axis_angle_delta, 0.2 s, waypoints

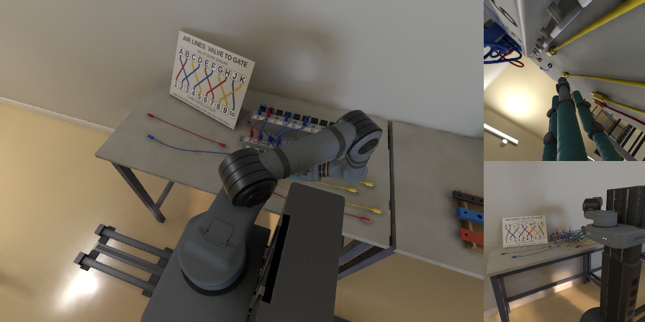R 35 -415 44, 93 0 -37, -37 0 -93, 30. Base. Camera -37 100 801, 19 -54 -82, -95 -32 0

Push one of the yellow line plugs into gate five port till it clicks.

position: 0.8 0.0 -0.2; rotation: 0.20 0.43 0.88 0.9
